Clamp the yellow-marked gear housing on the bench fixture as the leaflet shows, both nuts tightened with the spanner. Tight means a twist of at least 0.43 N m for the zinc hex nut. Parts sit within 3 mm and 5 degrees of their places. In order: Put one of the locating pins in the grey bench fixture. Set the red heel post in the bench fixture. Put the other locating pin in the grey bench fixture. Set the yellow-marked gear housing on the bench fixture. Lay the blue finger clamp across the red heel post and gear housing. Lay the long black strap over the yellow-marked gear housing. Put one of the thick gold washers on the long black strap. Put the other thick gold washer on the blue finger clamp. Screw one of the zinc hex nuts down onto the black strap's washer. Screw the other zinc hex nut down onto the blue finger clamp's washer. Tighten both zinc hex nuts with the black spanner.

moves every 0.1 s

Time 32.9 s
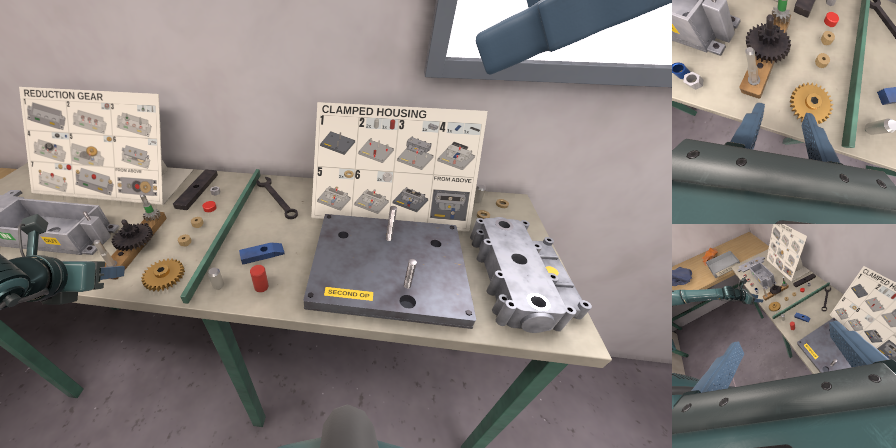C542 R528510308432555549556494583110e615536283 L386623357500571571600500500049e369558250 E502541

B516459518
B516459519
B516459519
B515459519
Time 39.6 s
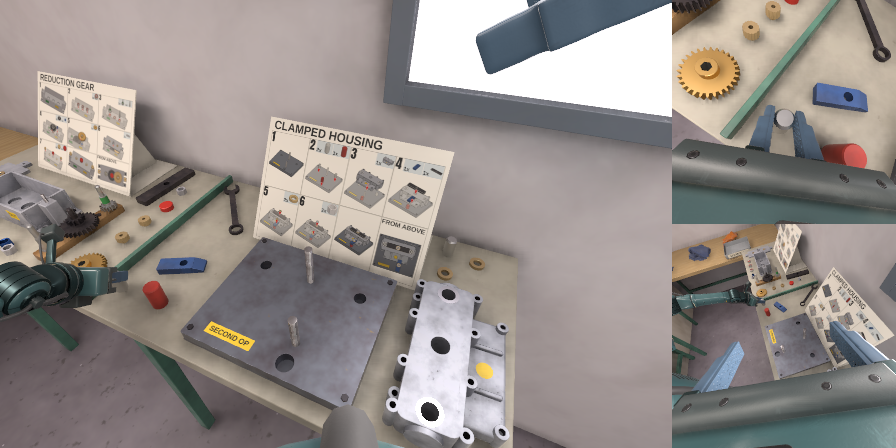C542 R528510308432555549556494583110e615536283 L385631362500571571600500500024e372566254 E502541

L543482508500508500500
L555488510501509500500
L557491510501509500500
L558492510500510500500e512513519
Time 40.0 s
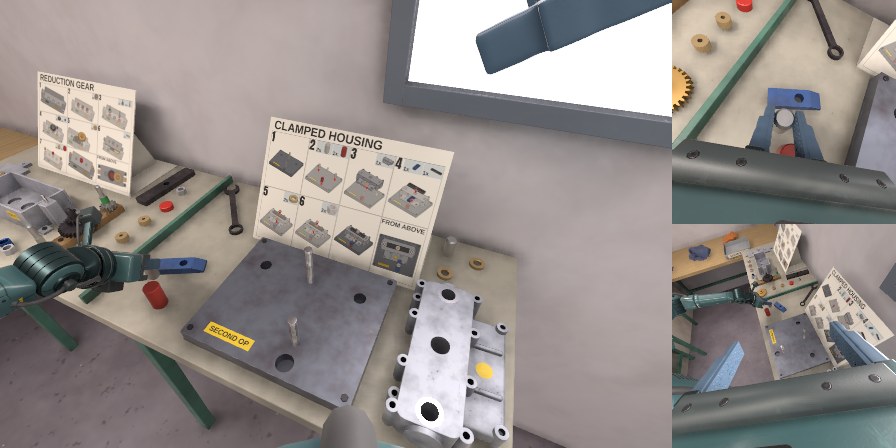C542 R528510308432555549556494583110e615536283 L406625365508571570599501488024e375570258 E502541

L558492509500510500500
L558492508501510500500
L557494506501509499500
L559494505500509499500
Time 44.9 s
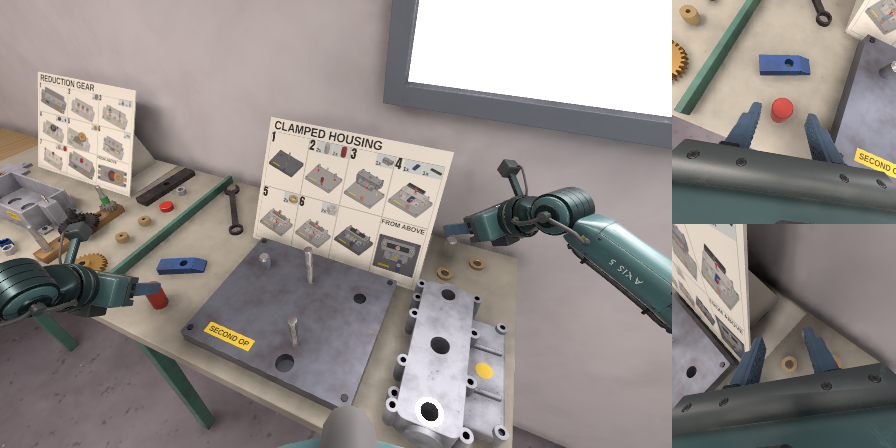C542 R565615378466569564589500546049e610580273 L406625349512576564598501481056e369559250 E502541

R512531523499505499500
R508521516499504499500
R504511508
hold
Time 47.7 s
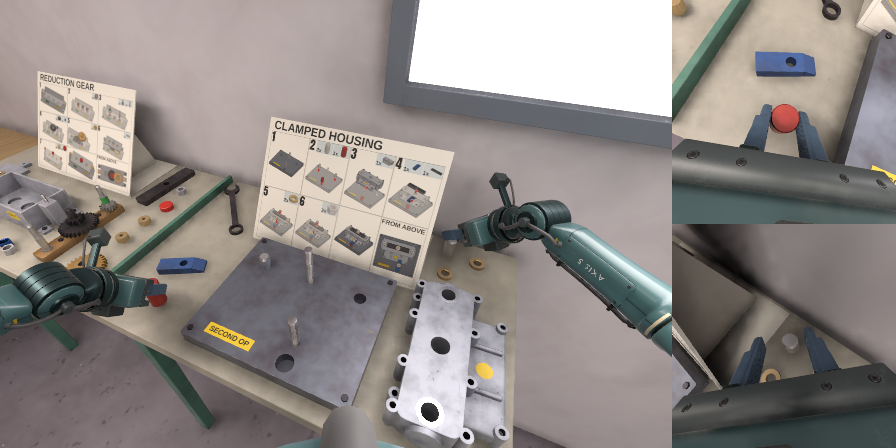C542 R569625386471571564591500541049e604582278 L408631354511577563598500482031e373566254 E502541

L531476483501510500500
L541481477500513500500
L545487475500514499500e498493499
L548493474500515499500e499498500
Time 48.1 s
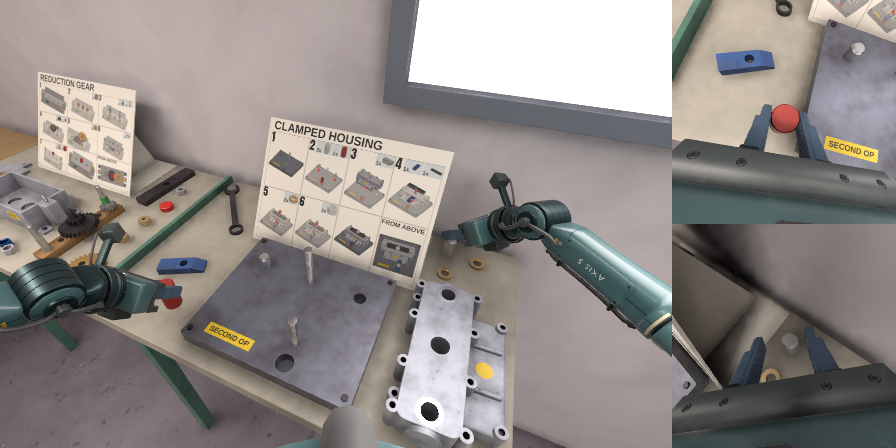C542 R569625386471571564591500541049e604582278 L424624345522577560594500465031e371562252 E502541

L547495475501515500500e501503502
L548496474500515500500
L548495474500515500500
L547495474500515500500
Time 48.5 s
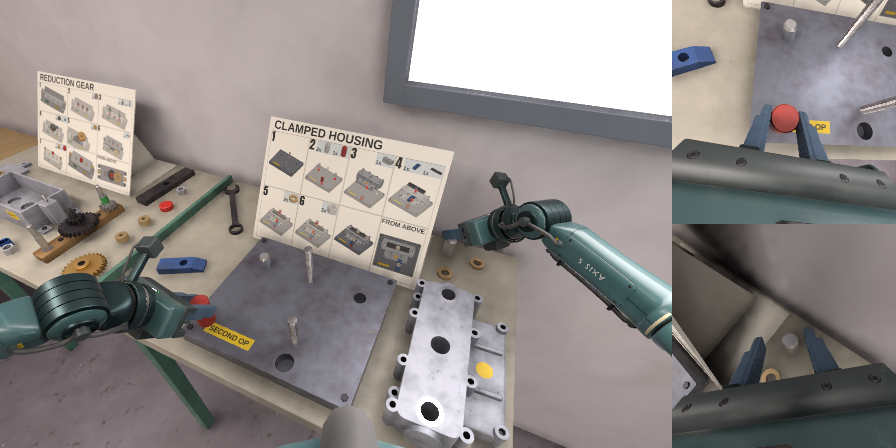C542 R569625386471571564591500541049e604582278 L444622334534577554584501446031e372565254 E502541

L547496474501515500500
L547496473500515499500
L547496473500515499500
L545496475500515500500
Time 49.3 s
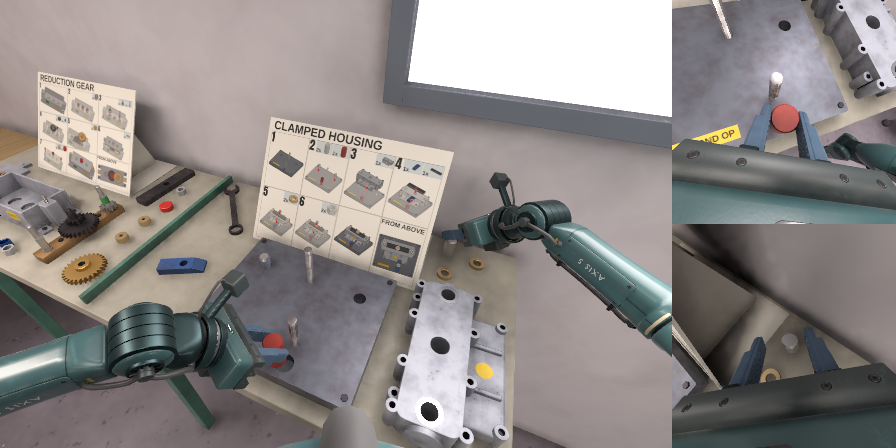C542 R569625386471571564591500541049e604582278 L477624317551577539560501420031e382579262 E502541

hold
hold
hold
L502504503
L504509505500500501500
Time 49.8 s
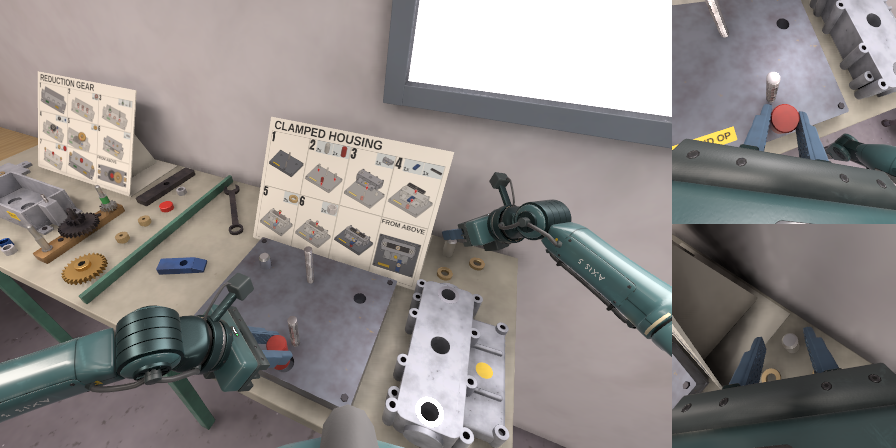C542 R569625386471571564591500541049e604582278 L478625317551577539560501420031e383580262 E502541

L503511503
L501509501
L499510500
L499512500
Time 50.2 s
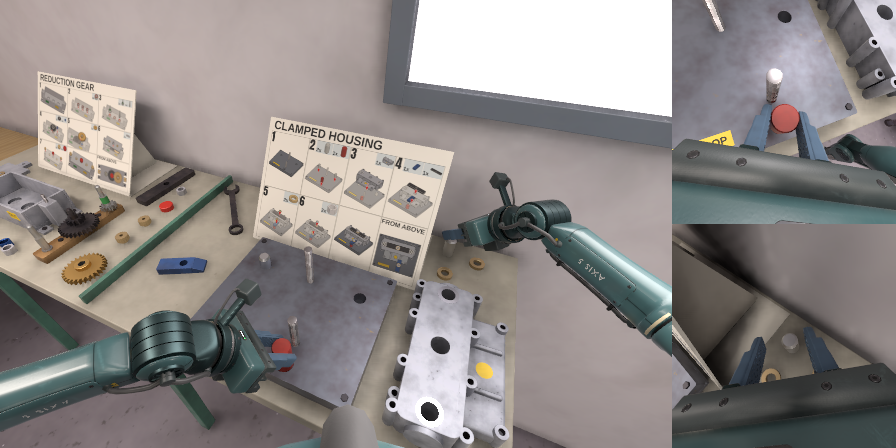C542 R569625386471571564591500541049e604582278 L479630318550577538560501420031e385583262 E502541

L500511500
L500509500
L500504500
hold
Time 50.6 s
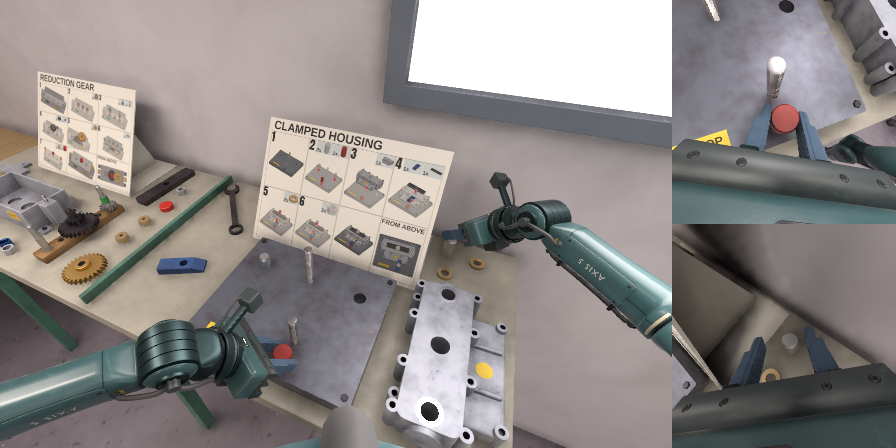C542 R569625386471571564591500541049e604582278 L479634318550577538560501420031e385584262 E502541

hold
R500501500 L500500500500500500514
R500502500
hold
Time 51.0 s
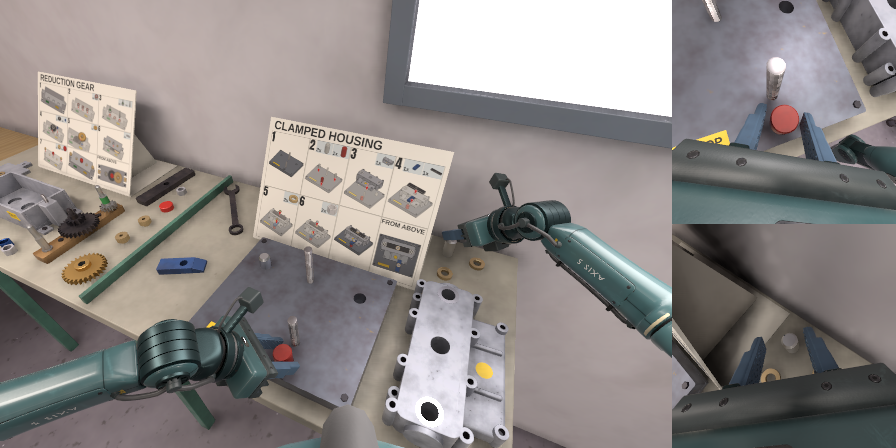C542 R569626386471571564591500541049e604582278 L479634318550577538560501420045e385584262 E502541

L499499499
R500501500 L498490498
L495479498
L487471503501496500500
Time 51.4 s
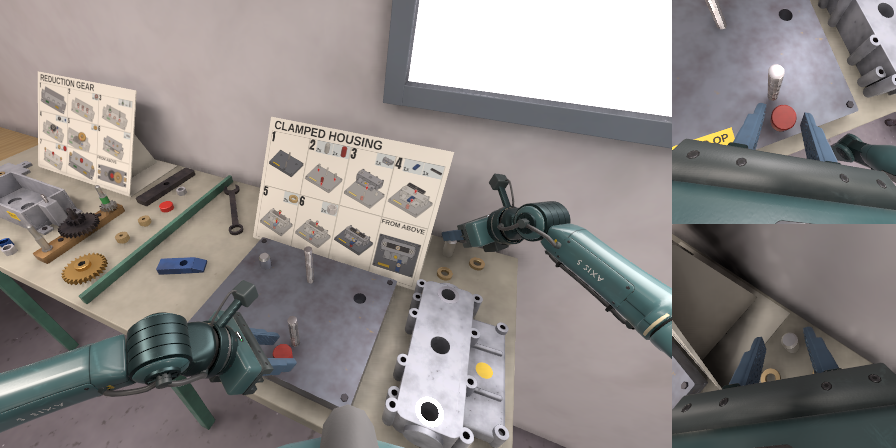C542 R569626386471571564591500541049e603582278 L477628318550577539560501420045e384582262 E502541

L477469508501490499500
L470472512501486499500
L465477515502483499500
L464479517502482499500e485478489
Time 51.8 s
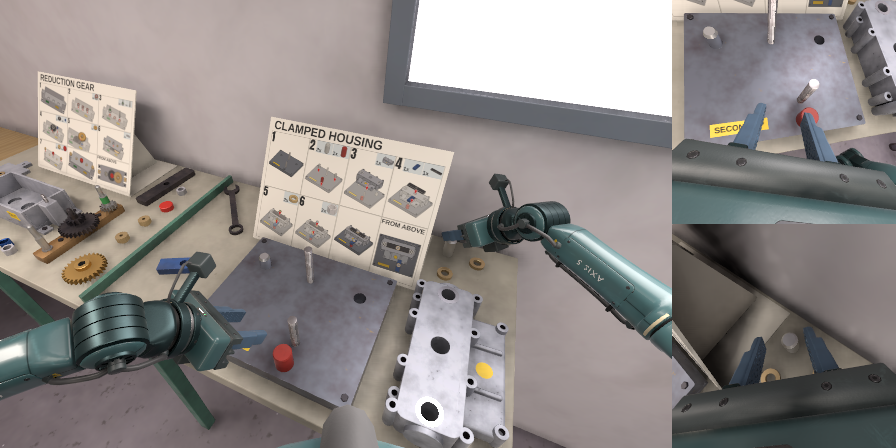C542 R569626386471571564591500541049e603582278 L464617323542575551576502435045e377574258 E502541

L463480518502482499500e486477490
L462479518502481499500e488477491
L463480517502482499500
L462479517502482499500
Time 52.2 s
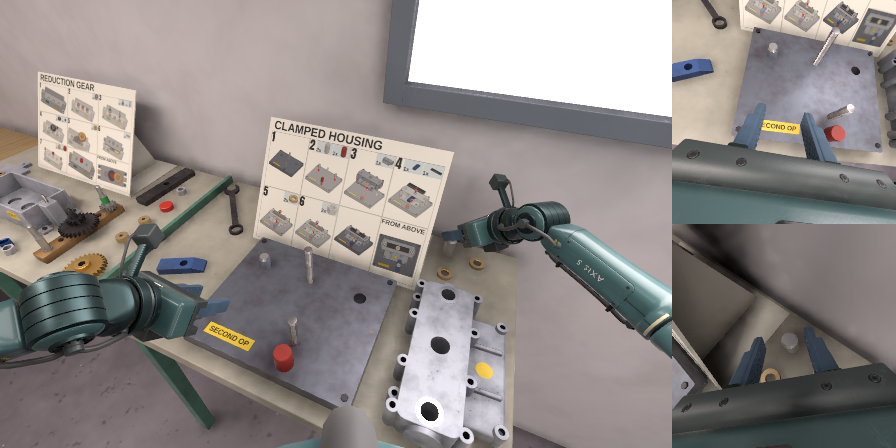C542 R569626386471571564591500541049e603582278 L448607331528573562590502457045e372564254 E502541

L462479516502482499500
L464480516502482499500
L467482515502483499500
L473485512501487499500
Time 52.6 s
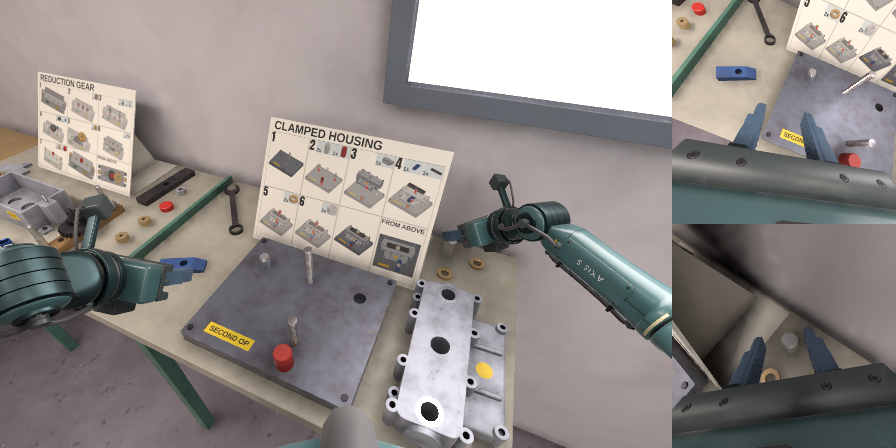C542 R569626386471571564591500541049e603582278 L433599337513571569598500481045e369557251 E502541

L480490508501491500500
L489495504501495500500
hold
hold
hold
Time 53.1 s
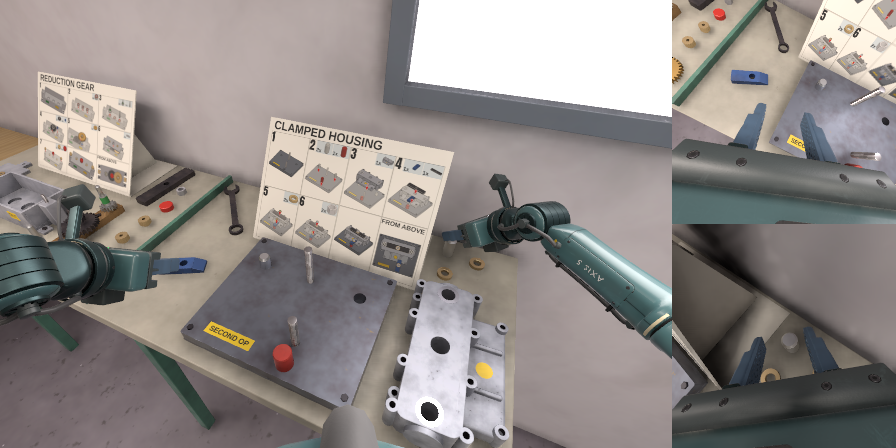C542 R569626386471571564591500541049e603582278 L429597338509570571599500488045e368555250 E502541

R500507503
R500514506
R499519506
R499518506
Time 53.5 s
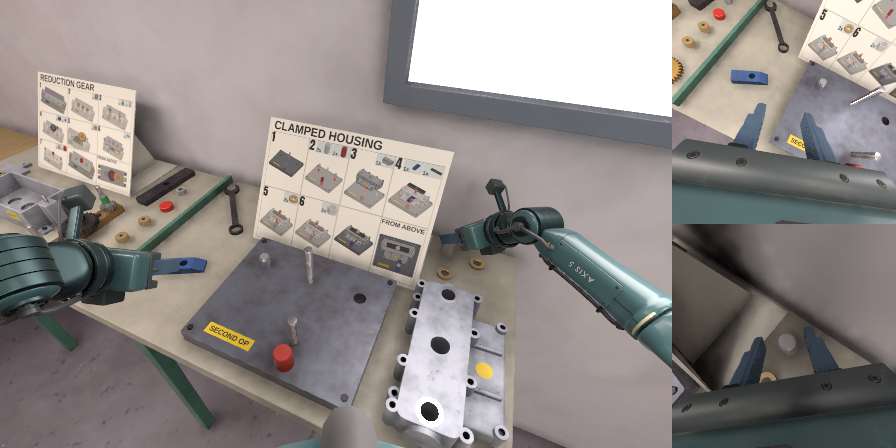C542 R569630387471571564591500541049e601583279 L429597338509570571599500487045e368555250 E502541

R499517504
R499513503
R499508501
hold
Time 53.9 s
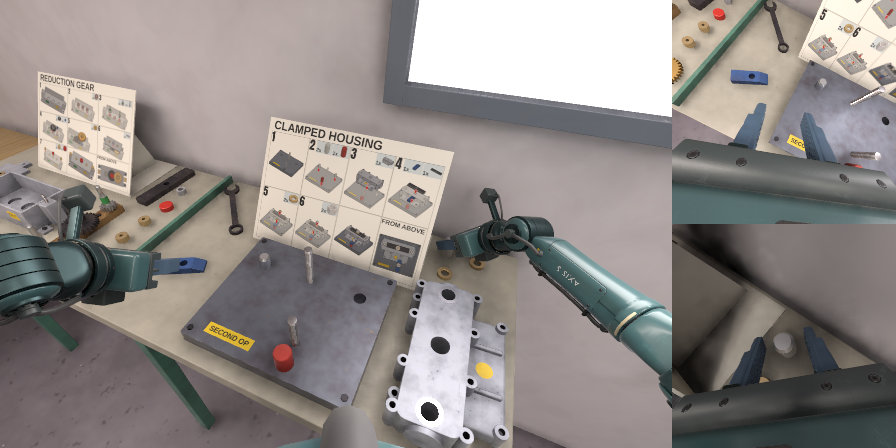C542 R569637389471571564591500541049e597585281 L429597338509570570599500487045e368555250 E502541

hold
hold
R501500500500500500460
R501500500500500501460
R500500500500500501460
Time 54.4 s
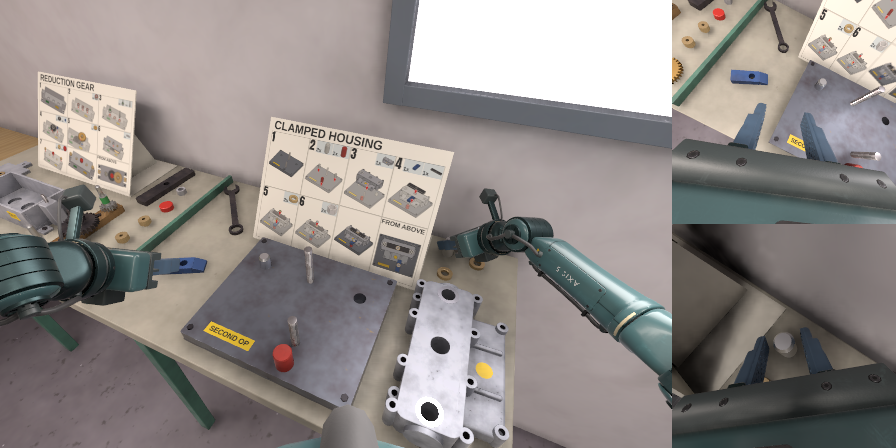C542 R569637389470570564591500541037e597585281 L429597338509570571599500487045e368555250 E502541

R500500500500500500463
hold
hold
hold
hold
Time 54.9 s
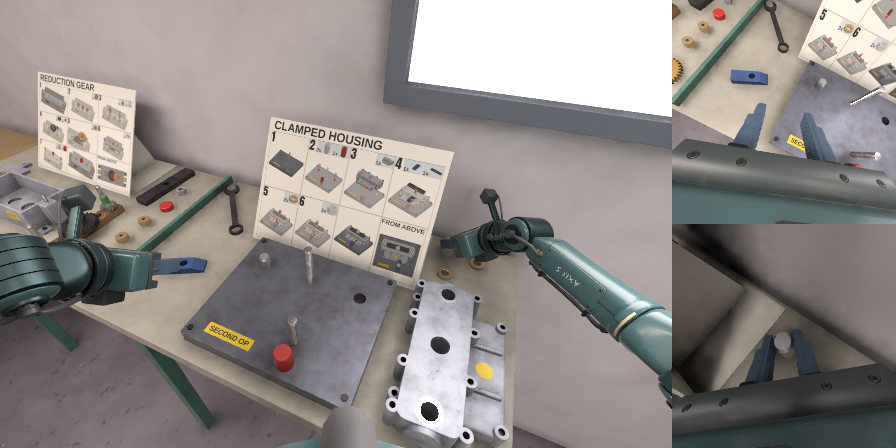C542 R569637389470570564591500541024e597585281 L429597338509570571599500487045e368555250 E502541

R500489500
R498478497500499500500
R492470485501495500500
R486471471501491500500
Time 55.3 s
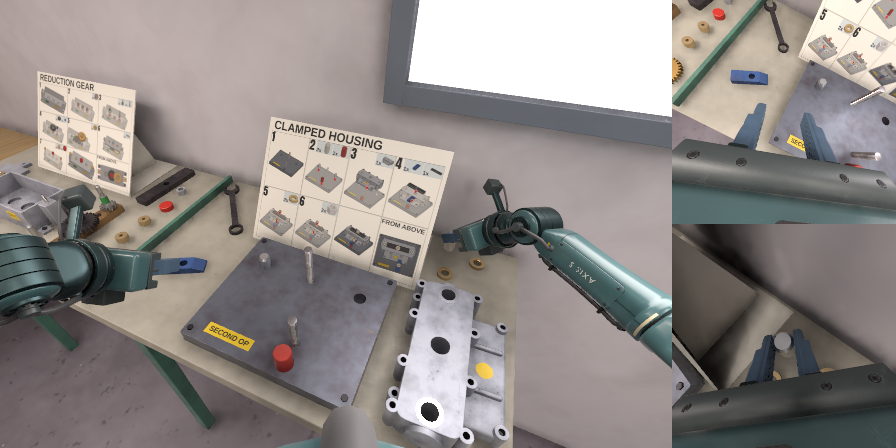C542 R566628385468570563589500546024e602583279 L429597338509570570599500487045e369555250 E502541

R481473462500488500500
R479475457500487501500
R478476456500486501500
R476478456500487500500
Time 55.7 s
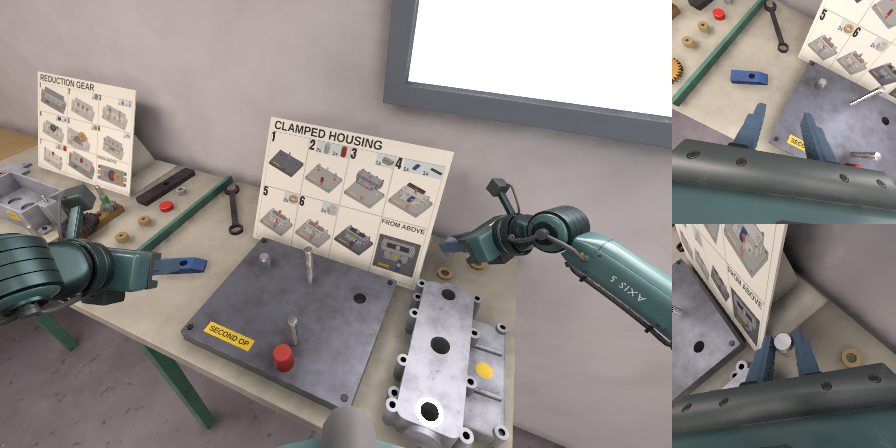C542 R558617367456570556579500561024e612580269 L429597338509570571599500487045e368555250 E502541

R469485463500489500500
R461495470500492500500
R454503478
R451507483500498501500
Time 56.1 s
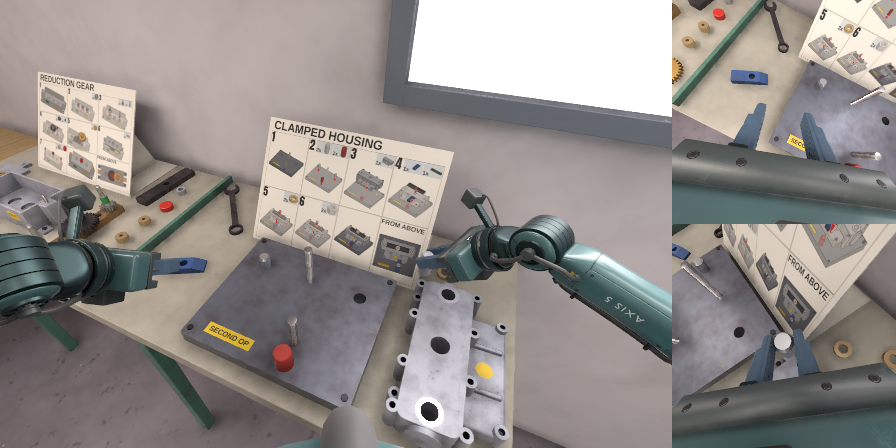C542 R541616356452570552573500568024e613581267 L429597338509570570599500487045e368555250 E502541

R450509485
R451509485
R454509486500499500500
R457510488
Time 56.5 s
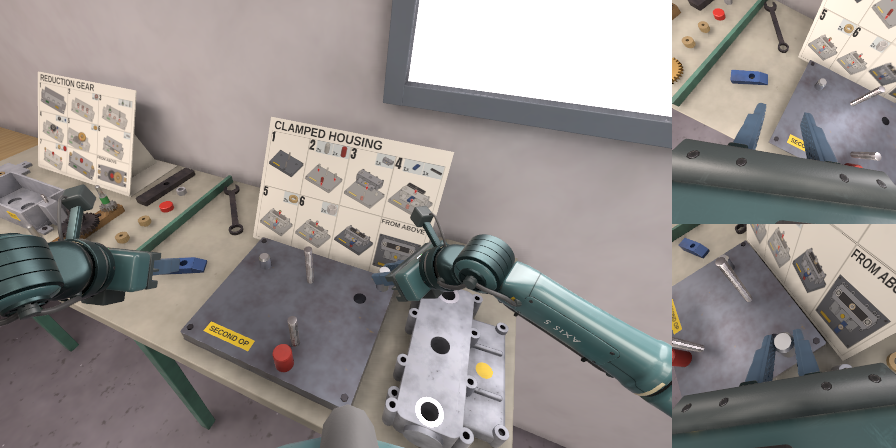C542 R520620350451570551572500569024e603589270 L429597338509570570599500487045e368555250 E502541

R470513494
R483514499
R493510501
hold
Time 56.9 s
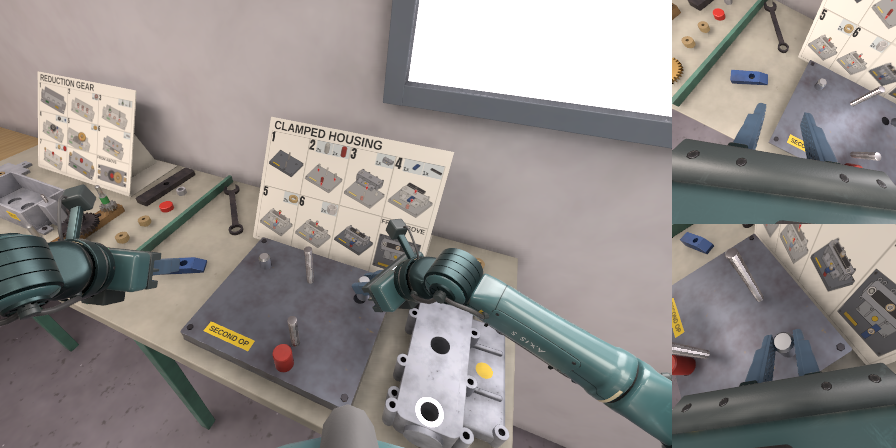C542 R513625349451570551572500569024e597594272 L429597338509570571599500487045e368555250 E502541

hold
hold
R498504504
R496509507
R497510506
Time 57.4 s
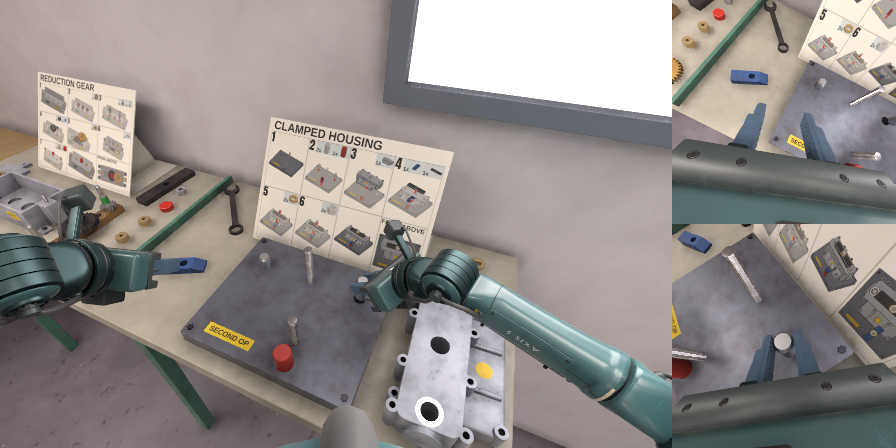C542 R513627350450570551572500569024e595594272 L429597338509570571599500487045e368555250 E502541

R499509503501500499500
R500511500
R500513499
R500513500
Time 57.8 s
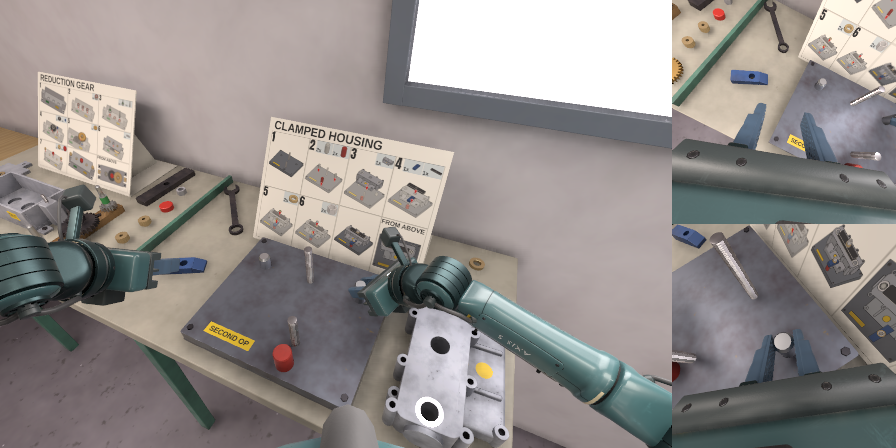C542 R512632351451570552572499569024e594596272 L429597338509570571599500487045e368555250 E502541

R500511500
hold
hold
hold
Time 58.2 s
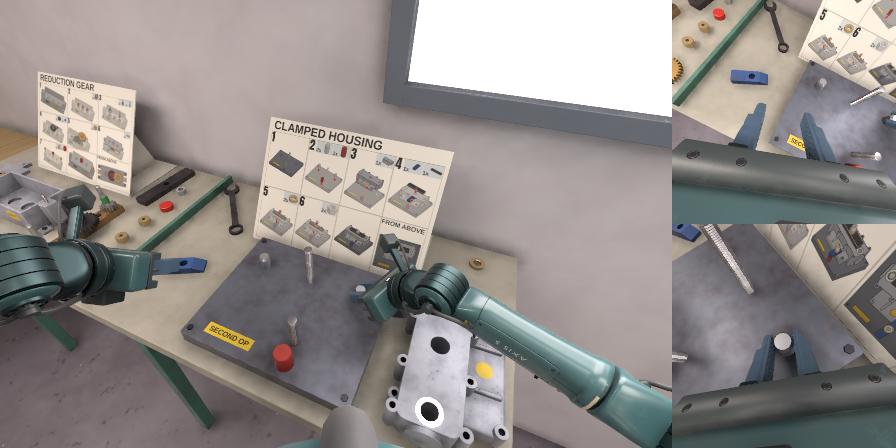C542 R512635351451570552572499569024e593596271 L429597338509570571599500487045e368555250 E502541

R500500500500500500540 L511502496498501500540
R500500500500500500540 L524505492496501501540
R501500500500500500540 L537509488495502501540
R501499500499500500540 L544512486494503501540
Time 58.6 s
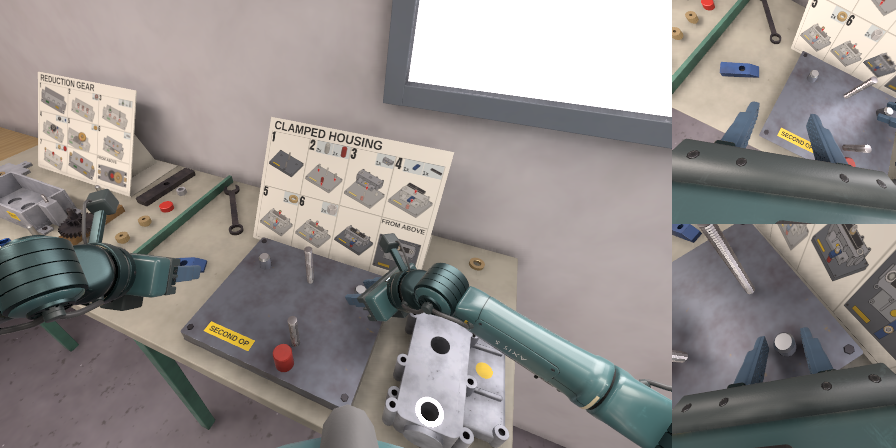C542 R512635351451570552572499569046e593596271 L438599335509574567599501486066e372564255 E502541

R502489498500500500540 L549513484493503501540
R504479497500500500540e509492504 L551513483493503502535e535538536
R510477496496504499540 L552513482493504502500
R514481495492509499537 L552513483493504501500
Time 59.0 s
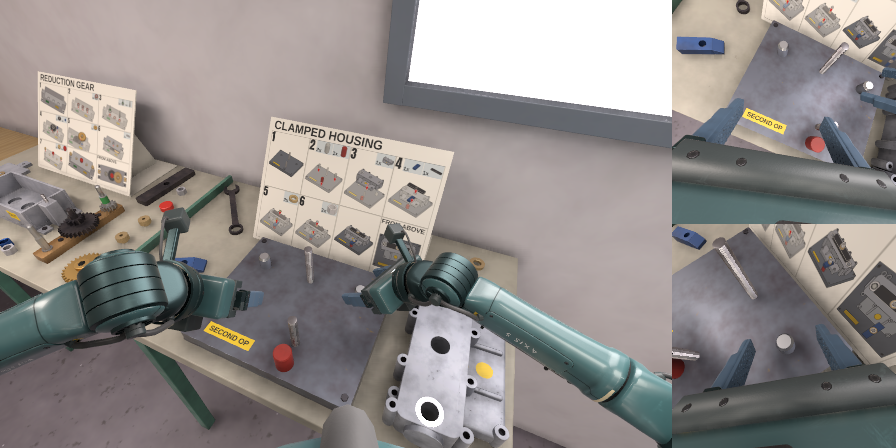C542 R515628350453572551574500568082e596594272 L460605328511580558598501480102e386580270 E502541

R517489495490512498500 L551513483493503501500
R518496496489513498500 L551513483492503501500e545518531
R519500496488514498500 L552513482492504501500e542503535
R519501496488515497500 L550513483493504502500e540493537
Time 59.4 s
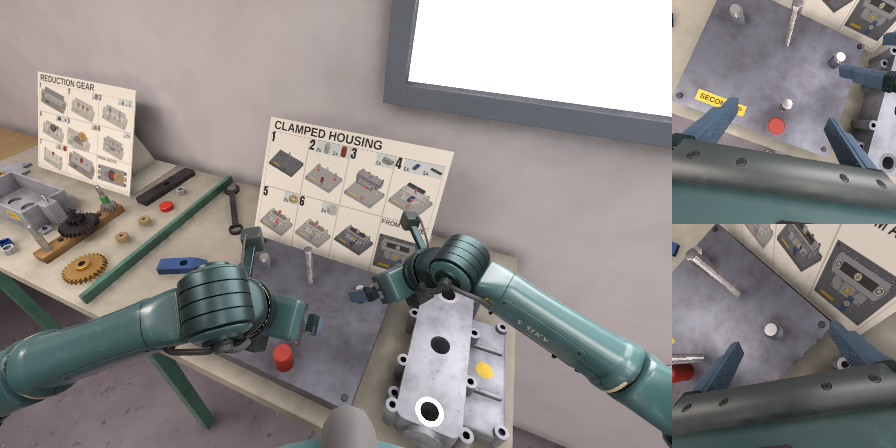C542 R522625348464580547585508552110e597592273 L482611321512587549597501475110e405588283 E502541

R518501496488514497500 L551513482493503502500e542488537
R518500496488514497500 L551512482493503502500e545484535
R519500496488515497500 L551512482493504502500e547481532
R519500495488514498500 L550513482493504502500e548480527
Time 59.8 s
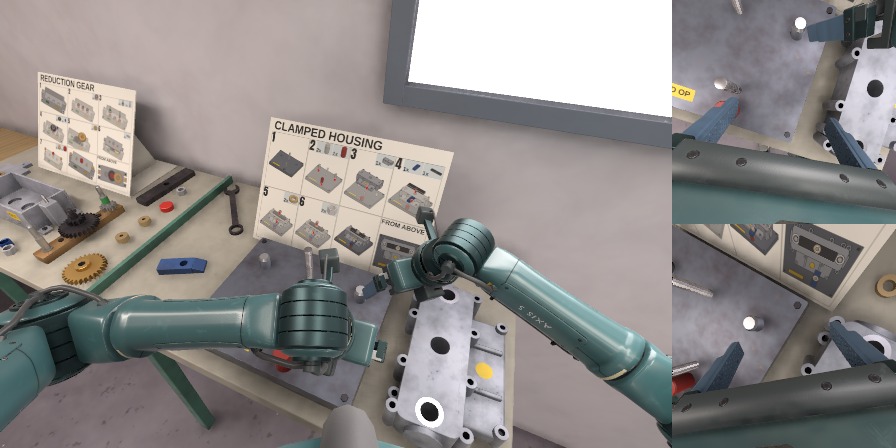C542 R530625346477589538594512531110e596591275 L503617313510591540596502471110e425582298 E502541

R518500495488514498500 L551513482493504502500e551485519
R519500495489514497500 L550512482494503502500e551497507
R518500495488514497500 L549511482494503501500e550504499
R518500495488514497500 L545510483494503501500
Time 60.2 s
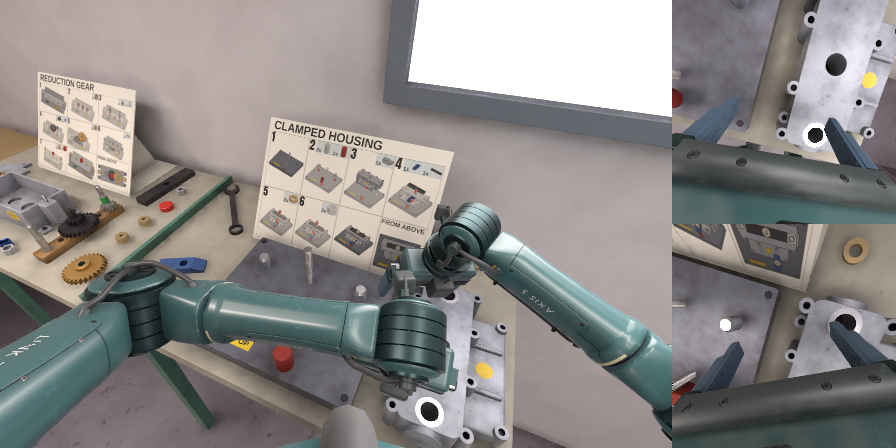C542 R538625344486596526599512508110e596590277 L525622306509595530594502466110e447579302 E502541

R517499495488514498500 L536508487495503501500
R517499495488514498500 L526506491496502501500
R517500494488514497500 L514503495
R517499494489514497500
